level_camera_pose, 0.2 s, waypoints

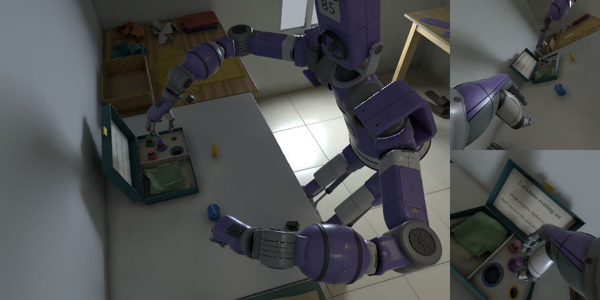R -273 858 930, 0 100 0, -90 0 -43, 38, tips 15 20 125, 24 73 126, 7 74 125, -10 41 66. L -33 783 431, -20 97 17, 75 26 -61, 13, tips 15 -27 124, 15 -67 126, 6 -44 74, -10 -40 66. Base. Camera 971, -3 72 69, 100 5 0
R432714482500600500410500457038t500500500i500500500m500500500r500500500 L492696358480597517575526439013t500500500i500500500m500500500r500500500 B500500500

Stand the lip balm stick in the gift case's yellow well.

R442713481500600500412500452041t500498500i500502500m500501500 L492696358480597517575526439014t500500499i500499500m500500499r500501500
